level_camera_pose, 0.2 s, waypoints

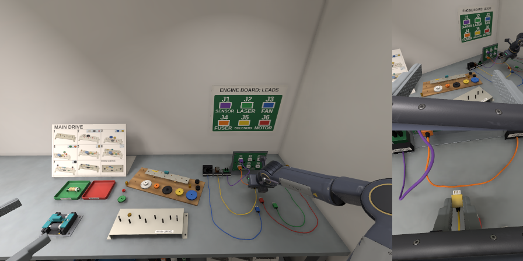R 285 618 552, 1 87 49, 100 0 -2, 16. L -333 310 187, 50 7 86, 85 17 -50, 110. Base. Camera 682, 0 49 87, 100 0 0
R571654388501587549600500498016 L417577297550507586585517450110 B500500500

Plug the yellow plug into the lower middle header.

R574652410502587549600500496000
